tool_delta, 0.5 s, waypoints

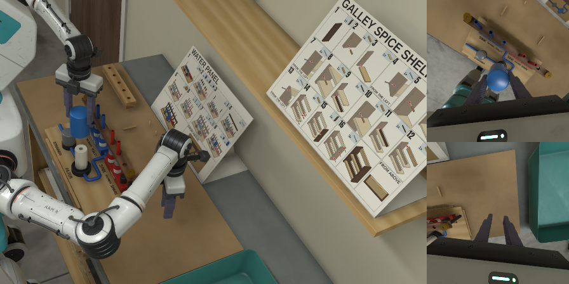R 61 1248 997, 0 100 -1, 21 -1 -98, 32. L -228 1202 1285, -1 100 1, 94 1 -33, 59. Base. Camera 1452, 11 69 71, 99 -15 0

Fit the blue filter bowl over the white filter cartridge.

R500500500 L481514538499499494490 B500500500
